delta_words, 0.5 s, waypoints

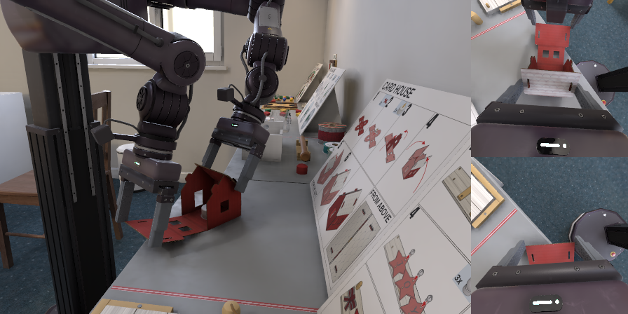R -160 274 503, -21 96 -20, -70 0 72, 101. L -26 236 633, -38 84 -37, -69 0 72, 101. Base. Camera 310, 0 29 96, 100 -1 0

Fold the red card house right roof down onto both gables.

R right 24 up 54 away 23 tipleft 1 close 2 L left 1 down 1 near 2 tipaway 0 close 3 B500500500
